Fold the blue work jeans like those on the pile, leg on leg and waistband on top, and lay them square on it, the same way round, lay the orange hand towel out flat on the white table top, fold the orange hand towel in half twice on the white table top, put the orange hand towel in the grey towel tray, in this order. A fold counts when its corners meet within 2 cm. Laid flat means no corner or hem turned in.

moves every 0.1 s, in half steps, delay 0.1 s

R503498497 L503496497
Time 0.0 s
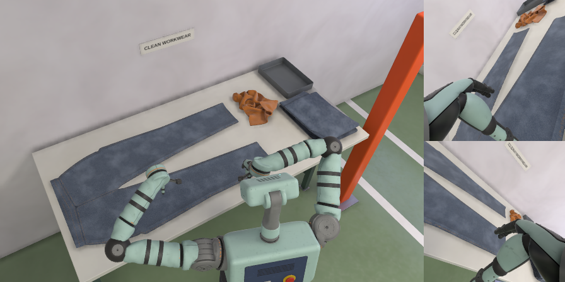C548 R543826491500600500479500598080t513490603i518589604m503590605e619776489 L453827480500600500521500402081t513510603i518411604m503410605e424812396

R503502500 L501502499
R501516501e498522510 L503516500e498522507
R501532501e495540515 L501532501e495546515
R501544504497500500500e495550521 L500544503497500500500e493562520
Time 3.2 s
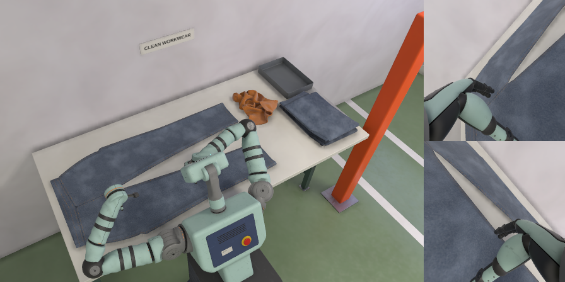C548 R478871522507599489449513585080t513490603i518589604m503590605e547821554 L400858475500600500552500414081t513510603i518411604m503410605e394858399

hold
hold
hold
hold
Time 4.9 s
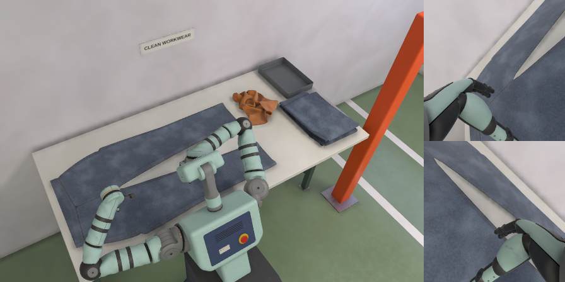C548 R474872521504596472454526585080t513490603i518589604m503590605e541822559 L398858474500600500553500415081t513510603i518411604m503410605e392858397

R489498488444532507500e525522515
R484492488437540508500e530526518
R476478492427548509500e535526517
R469464501416556512500e542526516
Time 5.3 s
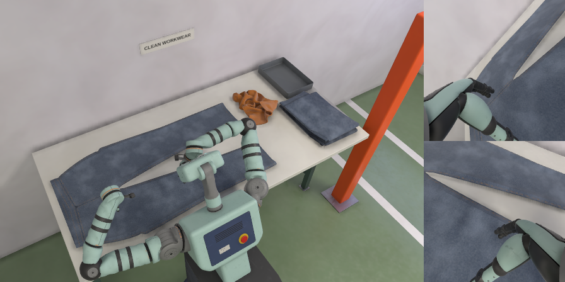C548 R469871517486574434475562575080t513490603i518589604m503590605e547826562 L398858474500600500553500415081t513510603i518411604m503410605e392858397

R461448517409568513500e550530517
R454434542400578512500e547534514
R448422577392586512500e549538515
R452414619386592512500e553534511
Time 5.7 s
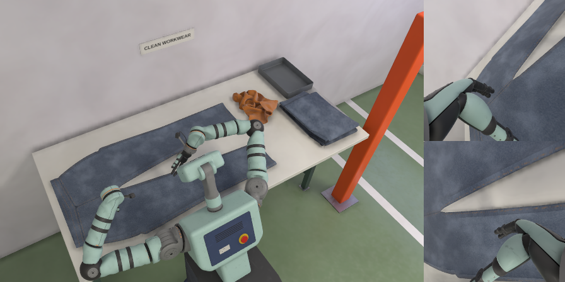C548 R458857523439514422496598521080t513490603i518589604m503590605e557832566 L398858474500600500553500415081t513510603i518411604m503410605e392858397

R465418661382598513500e555532507
R487432703376604515500e555534504
R516448737372606519500e557530500
R542460754373606524500e541520498
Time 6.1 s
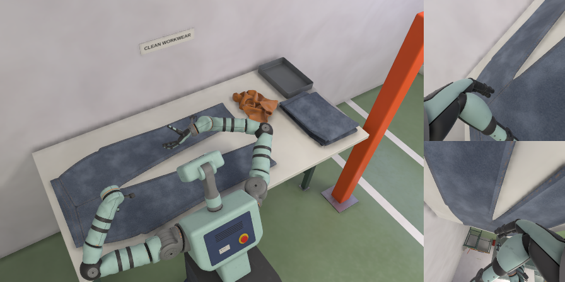C548 R450839564406465499472577443080t513490603i518589604m503590605e569838567 L398858474500600500553500415081t513510603i518411604m503410605e392858397

R562470752374604531500
R574476733379600540500
R585488707383596547500
R596506675389592550500
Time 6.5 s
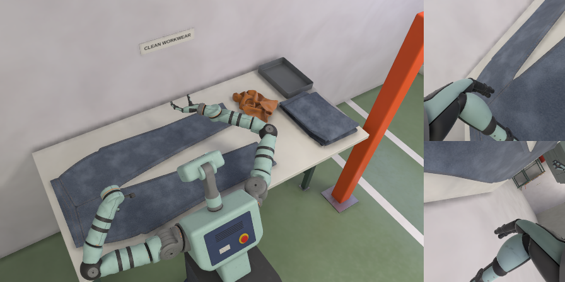C548 R465834622449492586414501449080t513490603i518589604m503590605e575840566 L398858474500600500553500415081t513510603i518411604m503410605e392858397

R605524640397588550500
R608538604404584549500
R601544570411578548500
R591546541420572546500e476494503
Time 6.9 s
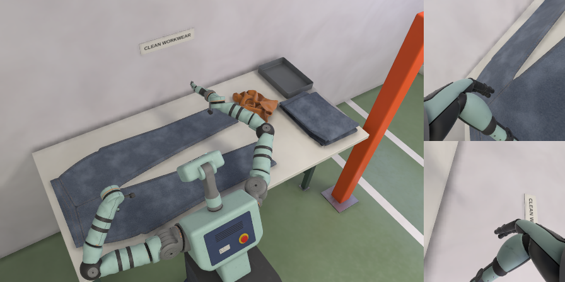C548 R489844651499556583416455529080t513490603i518589604m503590605e571839567 L398858474500600500553500415081t513510603i518411604m503410605e392858397

R578544518429566540500e474488502
R564538502437558535500
R551530491446550530500
R540524485454542523500
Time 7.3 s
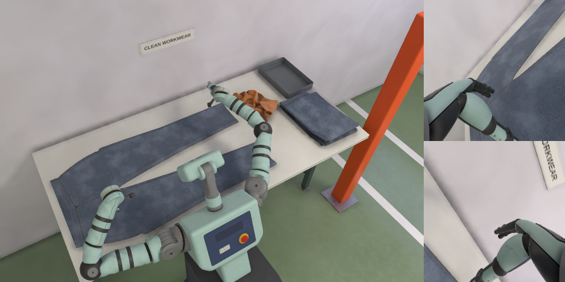C548 R506856653507591541456466583080t513490603i518589604m503590605e568837567 L398858474500600500553500415081t513510603i518411604m503410605e392858397

R529516482462536518500
R522510483470528514500
R518506484477520510500
R510502488487512506500
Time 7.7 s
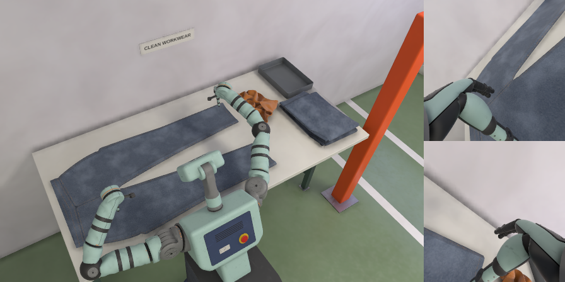C548 R511860649500599513482487598080t513490603i518589604m503590605e565836567 L398858474500600500553500415081t513510603i518411604m503410605e392858397

R505500493494506503500
R503498497
hold
hold
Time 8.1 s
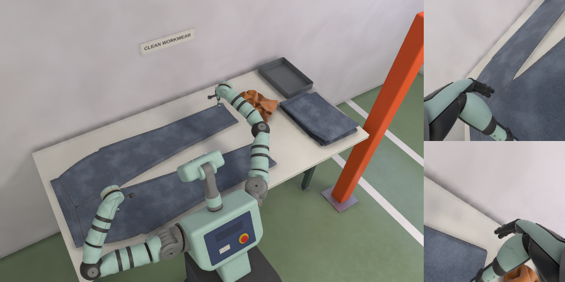C548 R512861648499600509486491599080t513490603i518589604m503590605e565836567 L398858474500600500553500415081t513510603i518411604m503410605e392858397

hold
hold
R502496496
R503494494
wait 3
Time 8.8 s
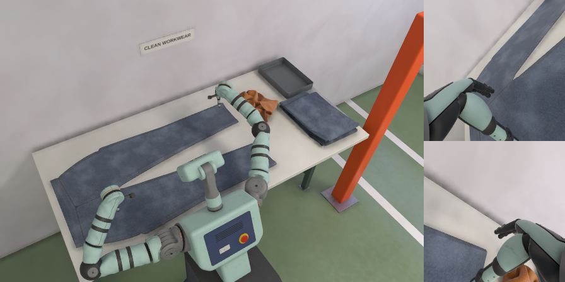C548 R512860648499600509486491599080t513490603i518589604m503590605e565836567 L398858474500600500553500415081t513510603i518411604m503410605e392858397

hold
L499496501501500499500
L490496507503498494500
L480496513505496490500e492510512
L471498521506496486500e488516522
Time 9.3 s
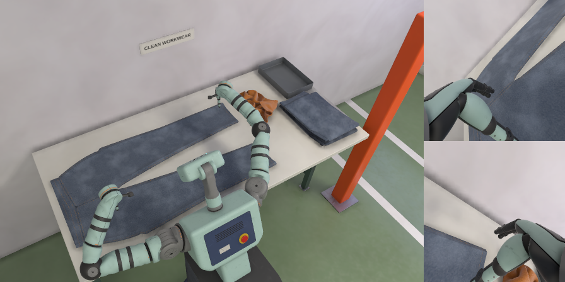C548 R512860648499600509486491599080t513490603i518589604m503590605e565836567 L396858475503600502554500416081t513510603i518411604m503410605e392858397

Re492496500 L463502531509496483500e489518526
L456504538509494481500e489518529
L448506544509494481500e486520535
L444512554509494481500e484522545
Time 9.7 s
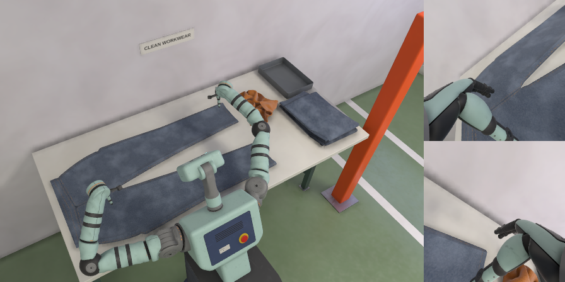C548 R512860648499600509486491599080t513490603i518589604m503590605e565835566 L387858484517598508557497418081t513510603i518411604m503410605e389862403

L440522565508492479500e483522553
L438524572508492482500e484514560
L441528575506492486500
L442530582502492490500e487506574
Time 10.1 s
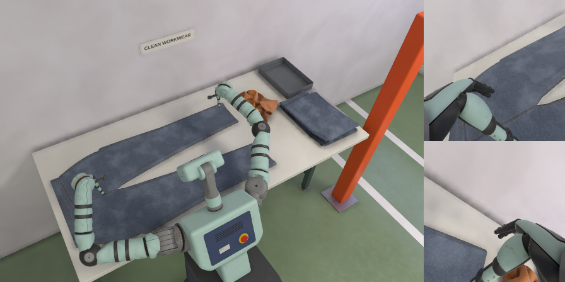C548 R512860648499600509486491599080t513490603i518589604m503590605e565835566 L374864499532594513560491421081t513510603i518411604m503410605e386864413

L444530584499492496500e489494580
L445528582497490503500e495488578
L447520575497490508500e499478574
L450512564495490513500e502470571
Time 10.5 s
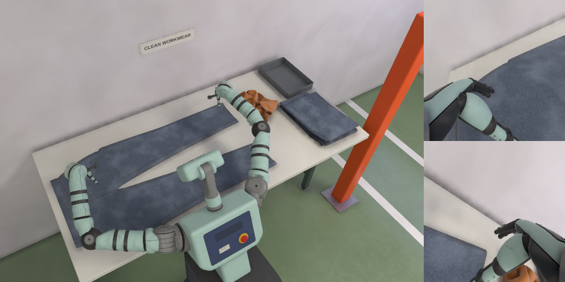C548 R512860648499600509486491599080t513490603i518589604m503590605e565835566 L360871517534593512564487425081t513510603i518411604m503410605e384862430

L449504554493488520500e505464565
L446492544492488524500e510458561
L446478530493488525500e512456554
L450468519494488527500e513458545
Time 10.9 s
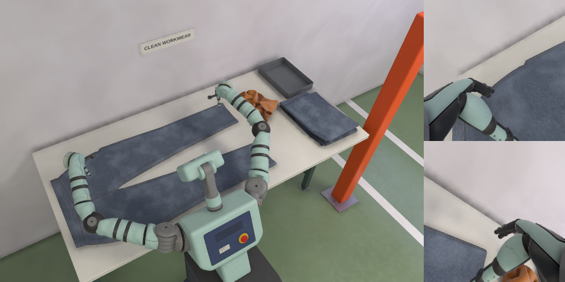C548 R512860648499600509486491599080t513490603i518589604m503590605e565835566 L348872528521597508572490431081t513510603i518411604m503410605e385854444

L453462508494488527500e514460539
L457460501496488525500e513464532
L465462497496490522500e513470523
L473468494496494517500e510482523
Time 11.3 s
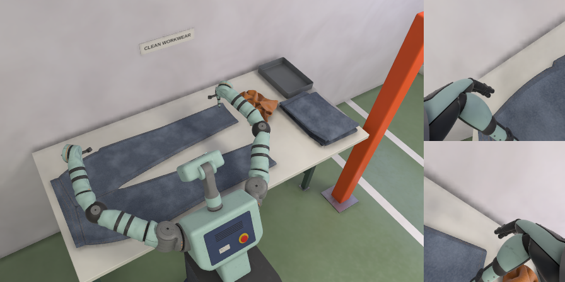C548 R512860648499600509486491599080t513490603i518589604m503590605e565835566 L337864530503600505578501438081t513510603i518411604m503410605e388844450

L485476495498496510500e509490516
L493486495500498506500
hold
L503498497
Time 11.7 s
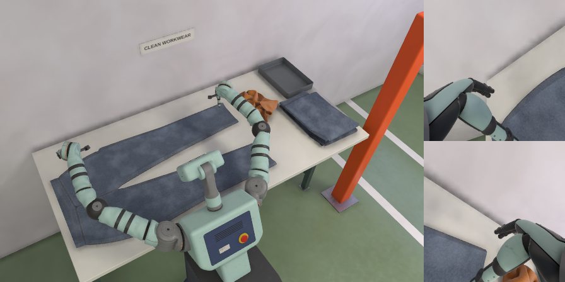C548 R512860648499600509486491599080t513490603i518589604m503590605e565835566 L333860529496600503579505439081t513510603i518411604m503410605e389841452

hold
hold
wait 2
L504494496
L506494495
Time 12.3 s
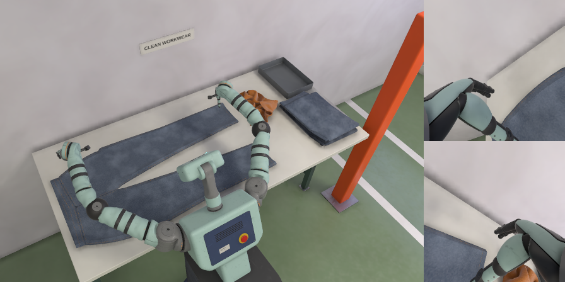C548 R512860648499600509486491599080t513490603i518589604m503590605e565835566 L333860529496600503579505439081t513510603i518411604m503410605e389841452

hold
L503496497
hold
Rm500499500 Lm500501500
R501500499t500503501i500498501 L501500501t500497501i500502501
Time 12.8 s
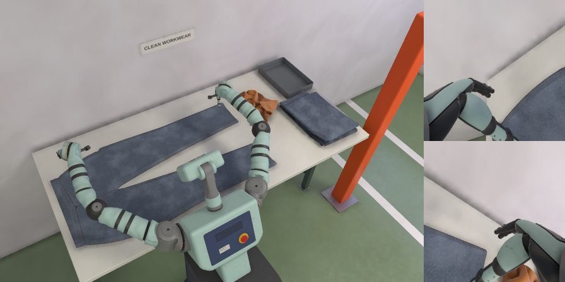C548 R512860648499600509486491599080t513490603i518589604m503590605e565835566 L333860529496600503579505439081t513510603i518411604m503410605e389841452

R500504503499498501500t500507502i500495501m500497500 L501504504t500493502i500505501m500503500
R498512510497496500500t500504501m500495500 L498512510499500499500t500496501m500505500
R495518515497494500500t500507501i500496501 L496518514t500491502i500506501m500505500
R493524520497492500500t500514502i500492502m500493500 L494524517499500499500t500498500i500502500m500502500
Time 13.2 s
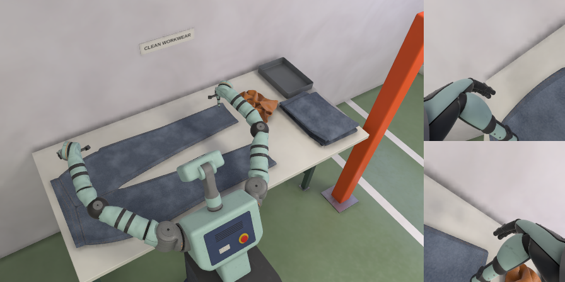C548 R512863650499600507484493598078t513495605i518584605m503586605e564836567 L333862531497600502579504439078t513505605i518416605m503414605e389841454

R495530518496492498500t500504500i500495500m500496500 L494528517497500497500t500496500i500504500m500506500
R496534517496492498500t500501499i500494499m500495500 L495532515t500496499i500504500
R496534514496492498500t500498499i500500499m500494500 L496534514499500499500t500498499i500504500m500505500
R497534511496492501500t500505499i500498499 L498536510497500497500t500494500i500504500m500505500
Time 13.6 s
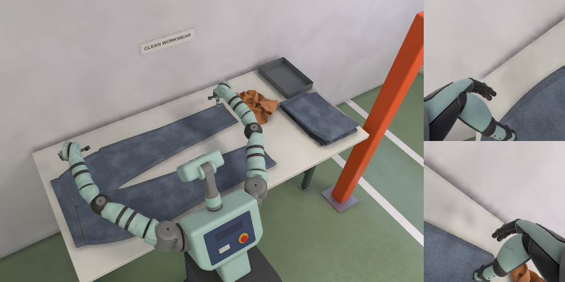C548 R510870655500600503478497597064t513501605i518577606m503580605e557840568 L331870535499600501579501439066t513499605i518421606m504420605e391844460

R498536507497494500500t500503500i500496500m500495500 L500536508t500496500i500504500m500505500
R500534503t500503500m500495500 L500534506t500495500i500504500m500505500
R500530500500500500500t500503500i500495500m500495500 L503528503i500504500m500505500
R500524497i500495500m500495500 L504522499t500496500i500504500m500505500
